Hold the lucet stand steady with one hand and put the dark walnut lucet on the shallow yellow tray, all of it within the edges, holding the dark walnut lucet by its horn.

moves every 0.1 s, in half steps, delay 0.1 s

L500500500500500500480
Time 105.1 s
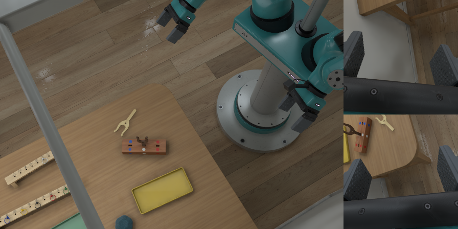C567 R491767437437562454465530589094 L586762355451572450485549586094

R498502496500498500500 L493502499
R497502488502494499500 L482508499498504501500
R492506473503490501500 L461516501498506501500
R486508460504484503500 L437522498497510504500
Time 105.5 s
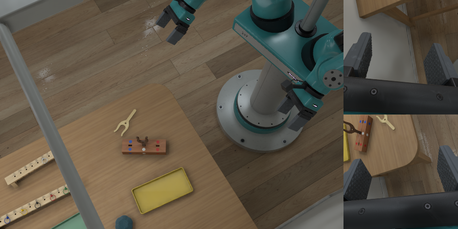C567 R490767436439563452462530588094 L583763355450571451486550586074

R481512445505476502500 L412528497496512506500
R474510430506468504460 L393530497493516510500
R470512417505462506460 L382534498494516511500
R469514411503460507460 L377534497497516512500
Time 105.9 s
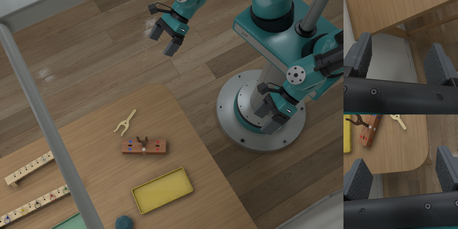C567 R486770422447564444445525580085 L563769354441567454492552585074

R467514405502458510460 L375534496498516514500
R468514407502456510460 L377534497499514516500
R471514410501458511460 L380536498501514517500
R469514411499460512466 L383536499502514519500
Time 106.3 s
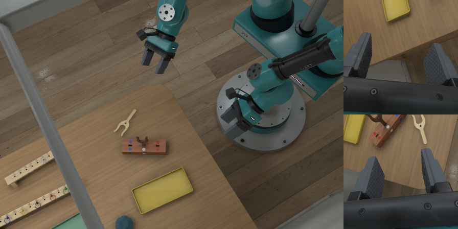C567 R479773402463562431421518559049 L536777354430560461496552585074

R470516408498458514500 L384538497505512520500
R469520411497458517500 L385540499507512521500
R472526412495460518500 L385546499510512522500
R475530417494462516500 L387550499515512522500
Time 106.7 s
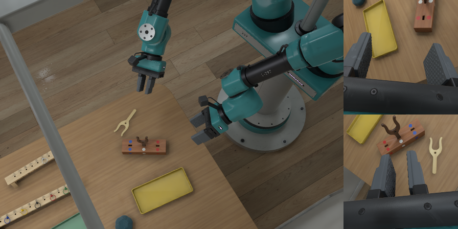C567 R473778383479558422406509532020 L511786354419551471498547588074

R479534426493466514500 L396554500518510520500
R486536436495472513500 L410558500520510519500
R489534452496478511500 L429558500520508515500
R494530463496484506500 L453554498518506511500
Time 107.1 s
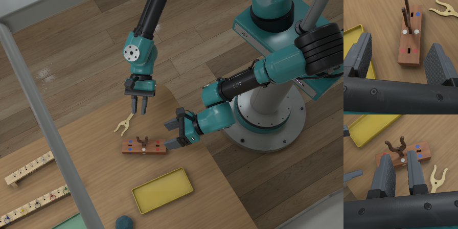C567 R470785367492554416400500509020 L489798354411542484500534594074

R495526476497490504500 L471544498515506508500
R498518486499494503500 L486532498511504504500
R499510494 L495518498505500502500
R501504497500498500500 L499506498
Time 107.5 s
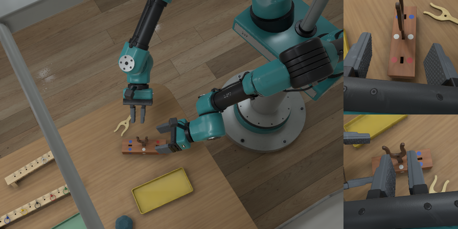C567 R469790363497553415400497502020 L483807354409540492502525597074

hold
hold
hold
R498508492 L496512500
R498518486499500503500 L490524502
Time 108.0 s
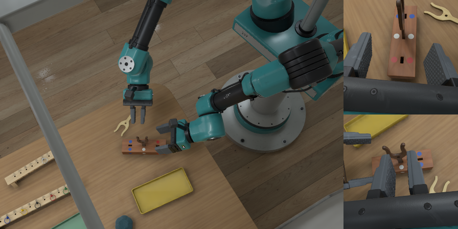C567 R469790363497553415400497501020 L483807354409540491501525597074

R497528479 L487536501
R498532477 L490540502
R499536474 L494540501
R498534477 L496534500500500500460
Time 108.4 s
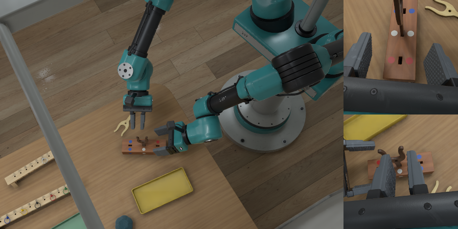C567 R468796358497553415400496501020 L481814354409540491501525597074

R497532479 L497526499500500500460
R498528481 L500518500500500500460
R499520487 L500506500500498500460
R500514491 L500502500500498500460
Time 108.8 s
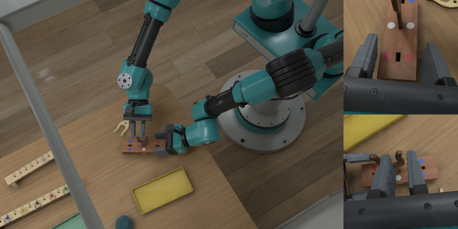C567 R468803354497553415400496501020 L481820354409539491501525597055

R500508496 L500502500500500500490
L500502500500500500490
L500502500500500500490
R500498500500500500480
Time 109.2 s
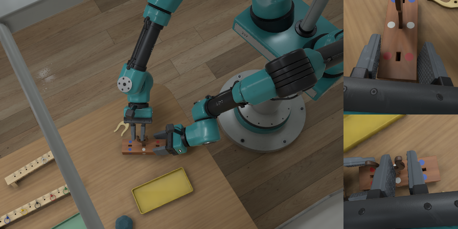C567 R468805353497553415400496501020 L481820354409539491501524597052

hold
R500500500
hold
hold
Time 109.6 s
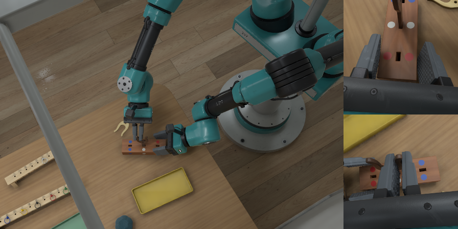C567 R468804353497553415400496501008 L481820354409539491501524597052

hold
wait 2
R500496500
R500488500
R500480500
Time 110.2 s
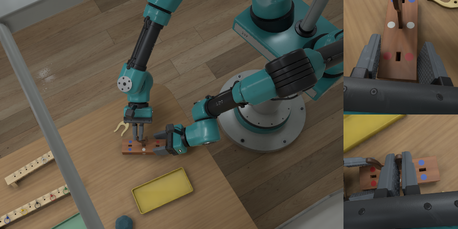C567 R468804353497553415400496501008 L481820354408539491501524597052

R500476500
R500472500
R500470500
R500466500
